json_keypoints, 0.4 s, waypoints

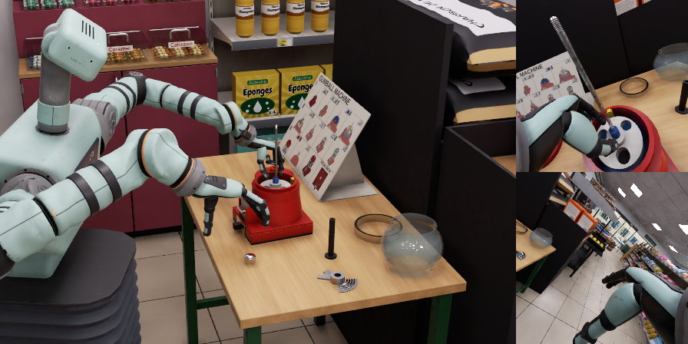R 469 -307 411, 19 12 -97, 96 16 21, 81, tips 13 -10 103, 18 89 104, 3 90 105. L 495 445 159, 24 -30 -92, -79 -61 0, 18, tips 12 -18 104, 12 -60 105, 5 -38 52. Base. Camera 590 -1439 1037, -7 90 -42, 100 7 0
{"right": {"points": [445.7, -321.4, 527.7, 420.2, -314.4, 400.3, 517.3, -298.6, 421.5], "thumb": [12.7, -10.5, 103.3], "index": [17.8, 89.1, 104.2], "middle": [3.4, 89.7, 105.2]}, "left": {"points": [466.9, 480.8, 270.1, 480.2, 433.0, 159.2, 510.4, 456.4, 159.3], "thumb": [12.0, -18.0, 104.2], "index": [12.1, -59.6, 105.2], "middle": [5.2, -38.2, 52.4]}, "base": [0.0, 0.0, 0.000]}

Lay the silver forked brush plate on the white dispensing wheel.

{"right": {"points": [445.2, -322.0, 527.7, 419.8, -314.9, 400.3, 516.8, -299.1, 421.5], "thumb": [12.6, -10.3, 103.3], "index": [17.8, 89.0, 104.3], "middle": [3.4, 89.6, 105.3]}, "left": {"points": [439.1, 496.2, 333.5, 452.6, 440.7, 224.6, 493.8, 474.8, 225.5], "thumb": [12.9, -7.6, 104.3], "index": [12.1, -70.6, 105.2], "middle": [5.2, -37.5, 60.0]}, "base": [0.0, -0.3, -0.001]}
